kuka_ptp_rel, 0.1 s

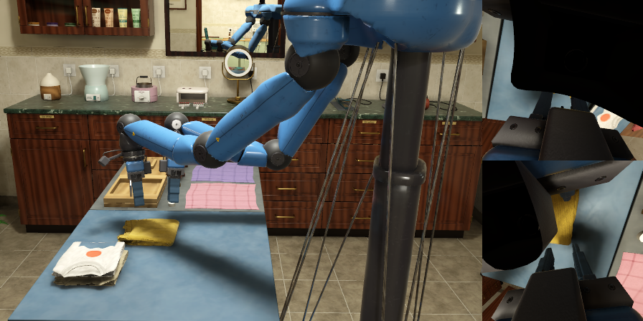R joints -19 22 91 16 -110 -7, 521 -5 96, -5 26 -96, 52 -82 -25, 38. L joints -19 43 56 -4 -109 -129, 607 51 96, -16 13 -98, -53 83 19, 37. Torso joints 681. Base. Camera -102 1226 644, 30 -91 -30, -95 -32 2

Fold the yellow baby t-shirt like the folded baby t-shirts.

R: PTP_REL {A1 0.35, A2 -0.53, A3 0.56, A4 0.60, A5 0.69, A6 3.20}
R: GRIP(40.8)
L: PTP_REL {A1 -0.95, A2 1.67, A3 -3.33, A4 -1.08, A5 1.10, A6 -2.43}
L: GRIP(41.4)
